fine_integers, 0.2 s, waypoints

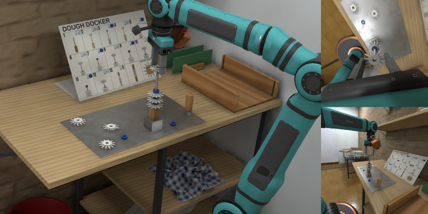R 417 117 1066, 0 0 -100, 97 -25 0, 55. Camera -871 1192 1820, 67 -57 -48, -61 -79 8
41679,11687,106648,-24799,-19214,0,5518

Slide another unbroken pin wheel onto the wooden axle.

41659,11645,105789,-24803,-19217,-7,4521
